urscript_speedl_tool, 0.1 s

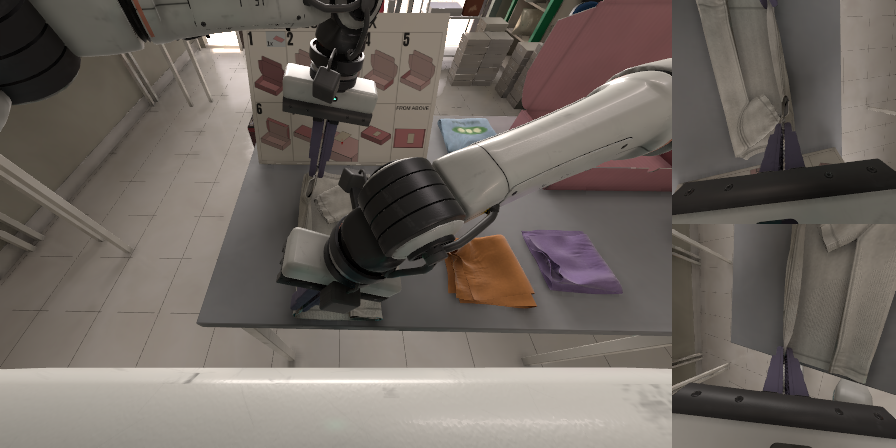R -54 378 117, -42 91 1, 91 42 -3, 4. L -37 319 353, -19 98 0, -98 -19 0, 4. Base. Head 0 55. Camera 1218, 0 82 57, 100 0 0

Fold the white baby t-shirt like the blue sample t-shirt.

speedl(in_tool([-0.005, 0.027, -0.003, 0.39, 0.03, -0.02]), a=5) # right
rq_move(242) # right
speedl(in_tool([0.007, -0.102, 0.032, -0.16, -0.01, -0.12]), a=5) # left
rq_move(243) # left
set_base([0.000, 0.000, 0.00])
set_head([0.00, 0.00])
